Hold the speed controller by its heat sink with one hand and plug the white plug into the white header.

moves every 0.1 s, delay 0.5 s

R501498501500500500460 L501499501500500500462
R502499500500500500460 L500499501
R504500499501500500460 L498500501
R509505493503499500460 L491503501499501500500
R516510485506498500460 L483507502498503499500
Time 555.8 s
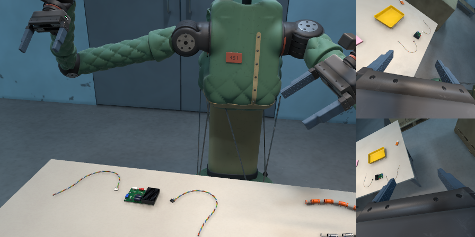C525 R398559489481567428406508532110e380604619 L559571407420560502491485598110e673618473

R523516478509497499464 L474511502498504498500
R529520473510496499500 L467513503498504498500
R530521471511495499500 L464514503498504498500
R531521471511495498500 L464514503498504498500
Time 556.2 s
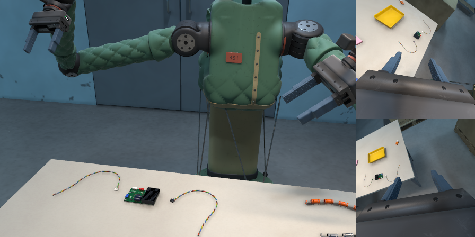C525 R400560488481568429406507532060e379601619 L557572407420560502491485599072e672618473

R531521472511496498500 L466514503497504498500
R531521472511496499500e509412471 L465514503497505498500e469503495
R530521472511495499500 L465514503497504498500e467502495
R531522470512495498500 L463515503498504498500
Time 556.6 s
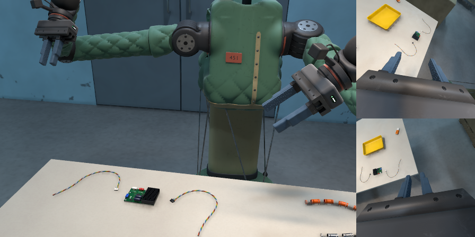C525 R410569476485578439404504528024e376578616 L544578408422563505497488599072e663618471

R531521470512495498500 L464514503498504498500
R532521471511495498500 L464515502497505498500
R533521470511495498500 L463515503497505498500
R532521471512496499500e527470435 L464515504497504498500
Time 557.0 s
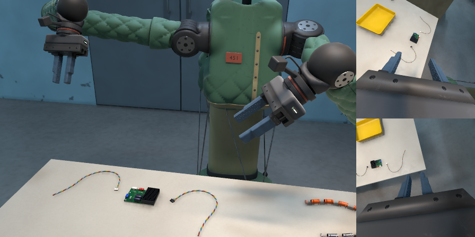C525 R423579464490588453403501523024e379543606 L528585408425566508503492600072e652619468

R533521470512495499500e529477432 L463514503497504498500
R531522471511495498500 L464514502497504498500
R531521470511496498500 L463514504497505498500
R530521471511496499500 L465516504498504498500e464498501
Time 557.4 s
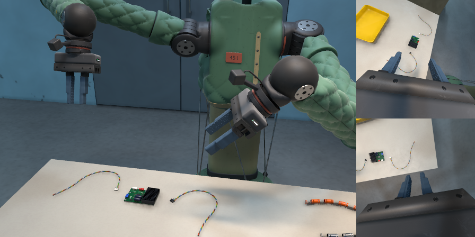C525 R435589451495595468401500516024e389520585 L512592409428568511510495599072e640618467

R528523473510496499500 L469518502498503498500e466501503
R523527477509497499500 L474523503498503499500
R516530483506498499500 L480526504
R510531489 L487527503499500500500
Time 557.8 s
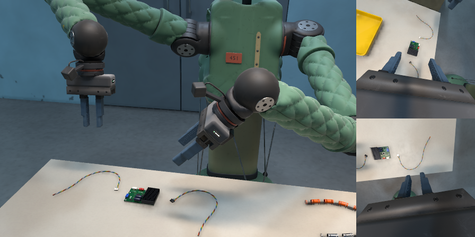C525 R448599438498599486400499510024e401511559 L496599410431571513517498599072e627616466

R504525495500499500500 L492521503
R501514499 L497511502
R501505500 L499504502500500500500
R501500500500500500500 L501500501
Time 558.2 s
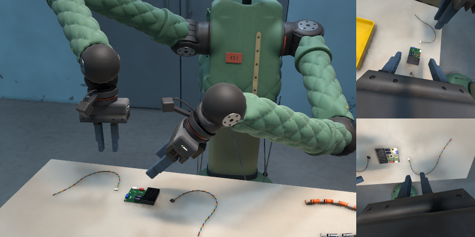C525 R458611427500600499400500505024e411513539 L484610410433573515521499598072e618618467

hold
hold
hold
L501498501
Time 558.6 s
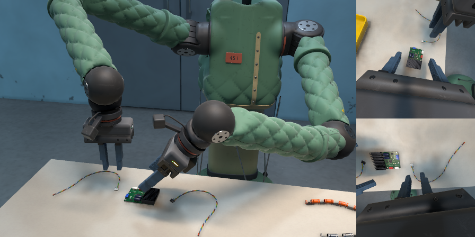C525 R459619426500600500400500504024e412516535 L481616411433573514521500598072e617621468

hold
R501497502 L502497502
R502496502 L502496502
hold
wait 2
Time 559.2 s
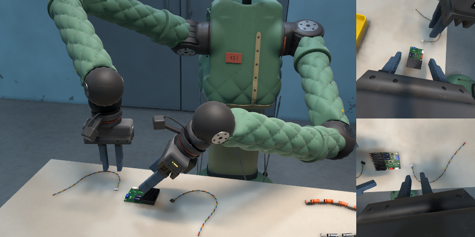C525 R458619425500600500400500504024e412516535 L481617411433573514521500598072e617621468

R502504501 L501504501500501500500
R503510500500499500496 L501511502500502500496
R504520499500498500500 L499521503500502500500
R505526498500497500500 L497526503500502500500
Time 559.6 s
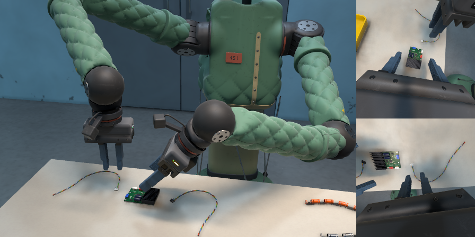C525 R459619426500600500400500504024e412516535 L482616411433573514521500598072e617621468

R504521498 L497520503
R501511499 L498510502
L500502502
hold
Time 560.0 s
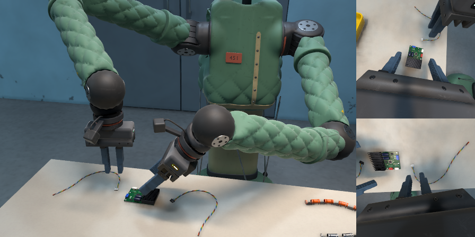C525 R460624425500600500400500503020e413518533 L481621412434573516523500597069e617623469

hold
L501498501
hold
hold
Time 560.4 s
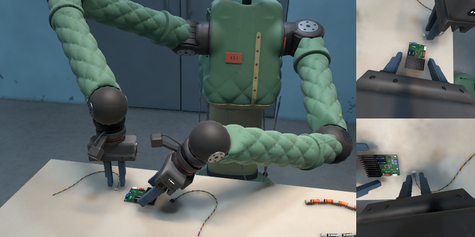C525 R460631425500600500400500501020e413521530 L480628412434573517524500597068e616626470

R501499501
hold
R501499501
R501500501
hold
R501500501
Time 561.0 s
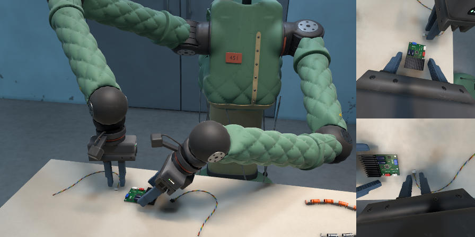C525 R460631425500600500400500501020e413521530 L480628412434573516524500597068e616626470

hold
R501500501
hold
R501500501
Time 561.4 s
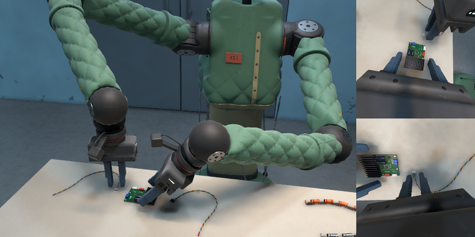C525 R460631425500600500400500501020e413521530 L480628412434573516524500597068e616626470

R501500501
hold
R501498501
hold
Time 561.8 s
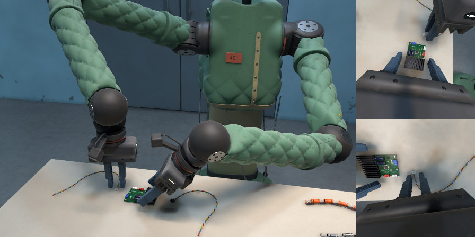C525 R460632425500600500400500501020e413521530 L480628412434573516524500597068e616626470

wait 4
R501498500500502500496 L501500501
R502498500500504500500 L501501501
R502498500 L501501501
R502498500500502500500 L500500501
hold
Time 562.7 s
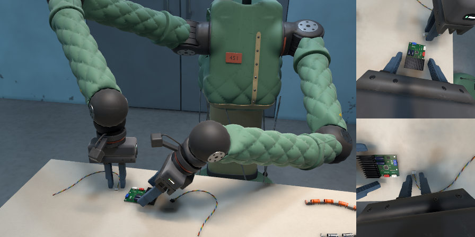C525 R460632425500600500400500501020e413521530 L480628412434573516524500597068e616626470

R501498501500500500484 L501499501500500500460
L501498501500500500460
L501498501500500500460
L501498501500500500460
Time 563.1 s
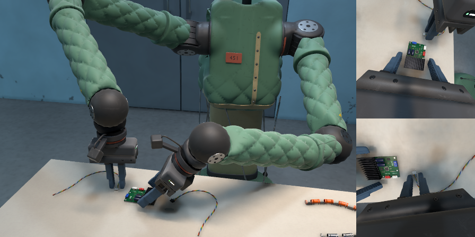C525 R461632424500600500400500505016e414521529 L480629412434573516524500597068e616626471

L501498501499500500460
L501498501499500500490
L501498501500500500490
L501498501500500500490
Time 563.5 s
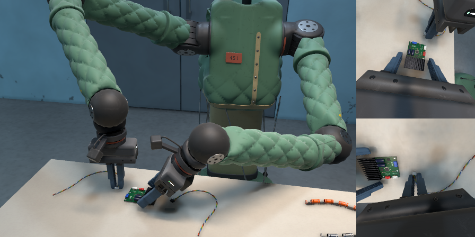C525 R461632424500600500400500505009e414521529 L480629412434573517524500597049e616626471

hold
hold
hold
hold
R501498501499500500510
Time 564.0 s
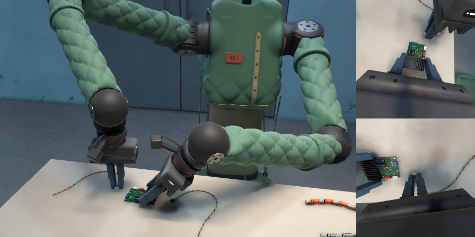C525 R461632424500600500400500505009e414521529 L480629412434573516524500597049e616626471

R501498501499500500506
hold
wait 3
R501498502
hold
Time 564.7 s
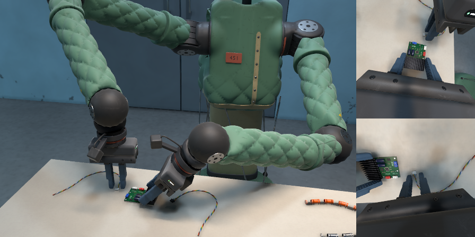C525 R461632424500600500400500505015e413521530 L480629412434573516524500597049e616626471

R501498502
R501498502
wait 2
R501498500501503500500
R502498500501505501485
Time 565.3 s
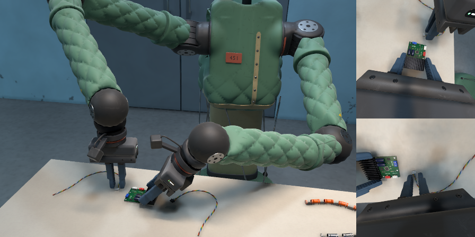C525 R461632424500600500400500505015e413521530 L480629412434573516524500597049e616626471

hold
hold
hold
hold
hold
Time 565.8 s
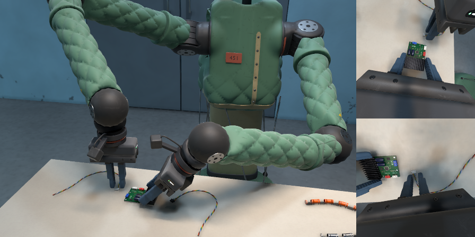C525 R461632424500600500400500508015e414521529 L480629412434573516524500597049e616626471

hold
hold
R501496501
R502492501
R506486504500502500500
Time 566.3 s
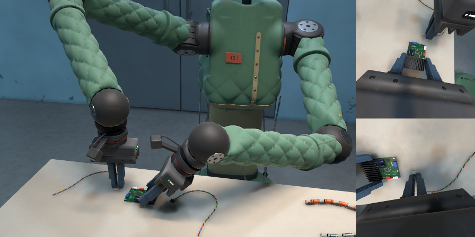C525 R461632424500600500400500509007e414520529 L480629412434573516524500597049e616626471

R513481507500504500500
R523484512500507500500
R530491515500509500500
R526501510500508500500
R518506502500505499500
R508510497500503499500
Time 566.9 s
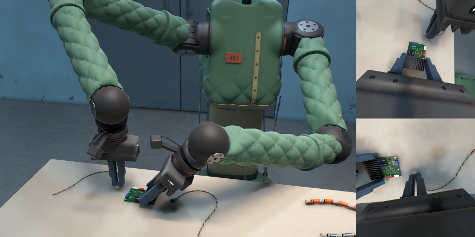C525 R462629425500600501401500511007e414518531 L480629412434573516524500597049e616626471

R502509494
R500506495
R501502498
R501499500
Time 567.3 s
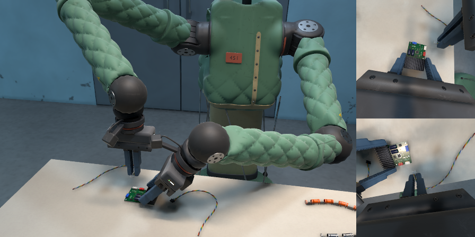C525 R473627429500600500403500522007e418515529 L480629412434573516524500597049e616626471

hold
hold
R501498499501500500500
R501498498
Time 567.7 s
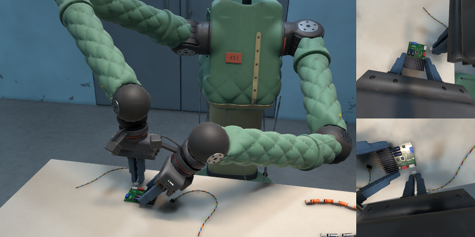C525 R473631427501600500403501524007e419517527 L480629412434573516524500597049e616626471

R501498498501501501500
R500498499
R500498499500500500500
R500498499
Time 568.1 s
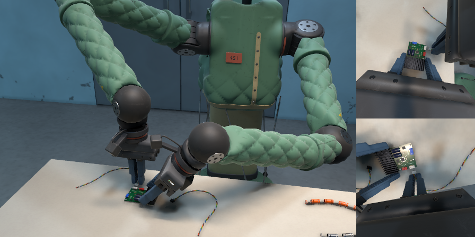C525 R474631427501600501403500524007e419517526 L480629412434573516524500597049e616626471

R500498498 L501498502501501500500
R500498497 L502499503
R500498497 L502498504
R500498497499500501500 L502498505501503500500
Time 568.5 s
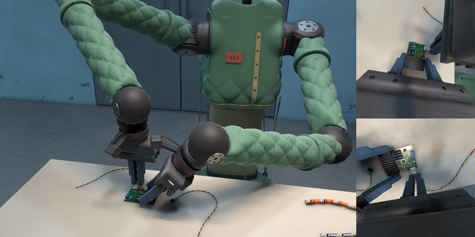C525 R473631426500600502403500524007e420517525 L480629412434573516524500597049e616626471

R499498496498500501500 L502498505
R499498495 L502498506501504500500
R499498495 L502498507502505500500
R499497495
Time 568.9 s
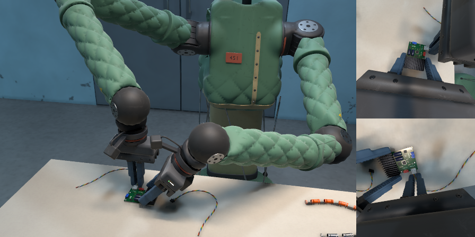C525 R473631425501600502403500524007e420517525 L480629412434573516523500597049e617626471

R499497495 L501499508
R499497495497500501500
R499497495 L502499508502505499500
R499497495 L502499508
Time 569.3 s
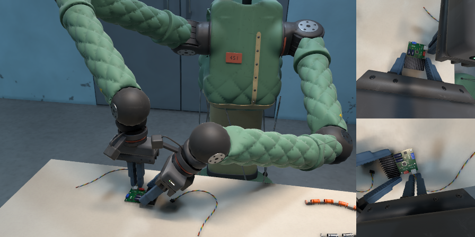C525 R473631424501600502403500524007e420518524 L480629412434573517524500597049e617626471

hold
hold
R499498497 L500498505501503500500
R499498498499500501500 L500498503501502500500
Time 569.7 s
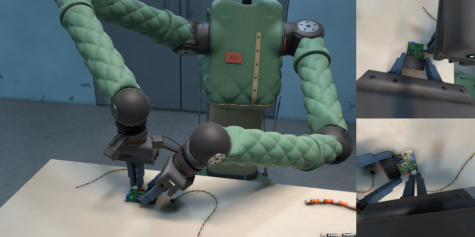C525 R473631424500600502403500524007e420518524 L480629413434573518525499597049e617626471

R500498500 L500499502500500500500
R501498502500500500500 L500499501500499500500
R501498503 L500499500499499500500
R502498503 L500499499499499500500
R502498503 L500499498
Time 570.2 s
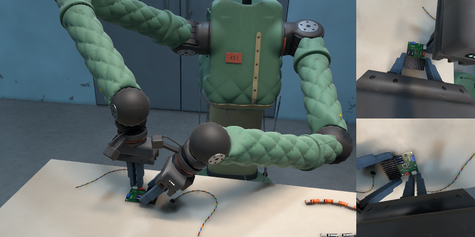C525 R473631423500600502403500524007e420518524 L480629413434573517525500597049e617626471

hold
hold
hold
R502498501 L501499501500499500500
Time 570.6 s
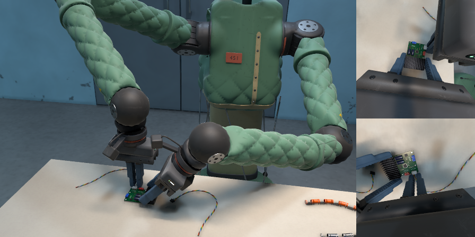C525 R473631424500600502403500524007e420517524 L480629413434573517524500597049e617626471

R501498500500500500500 L501499502500500500500
R501498499 L501499504500502500500
R500498498 L501499505501502500500
R500498498 L501499504
R501498499 L501499503
R501498500 L500499502500501500500
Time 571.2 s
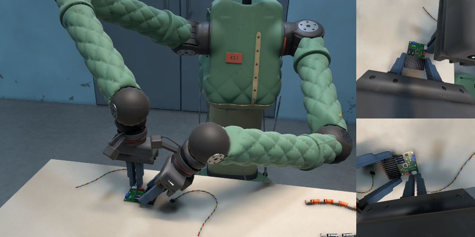C525 R473631424500600502403500524007e420518524 L480629412434573517524500597049e617626470

R501498501499500500511 L500499501500500501500
R501498502
hold
hold
